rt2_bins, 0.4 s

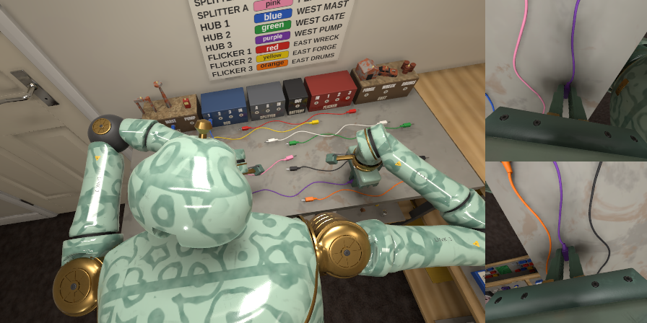R 342 -413 13, 0 -9 -100, 100 -2 0, 11. L 349 -21 15, -1 17 -98, -100 -1 1, 11. Base. Camera 68 -95 692, 51 2 -86, -13 -99 -9

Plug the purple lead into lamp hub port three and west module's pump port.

0 136 139 156 128 128 138 255 135 131 156 127 127 118 255 128 128 128
